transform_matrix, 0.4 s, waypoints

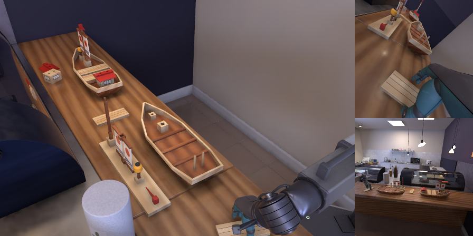R 614 219 24, -1 0 -100, 15 -99 0, 67, tips 15 7 122, 24 89 123, 6 89 123, -9 31 78, -18 32 70. Base. Camera 828 727 787, -5 -80 -60, -100 5 0
matrix: 0.988 0.154 -0.013 0.614 0.154 -0.988 -0.002 0.219 -0.013 0.000 -1.000 0.024; gripper: 0.067; thumb: 0.015 0.007 0.122; index: 0.024 0.089 0.123; middle: 0.006 0.089 0.123; ring: -0.009 0.031 0.078; little: -0.018 0.032 0.070
base: 0.000 0.000 0.000

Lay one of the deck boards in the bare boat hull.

matrix: 0.988 0.154 -0.013 0.615 0.154 -0.988 -0.001 0.220 -0.013 -0.001 -1.000 0.013; gripper: 0.068; thumb: 0.015 0.006 0.122; ring: -0.009 0.031 0.077
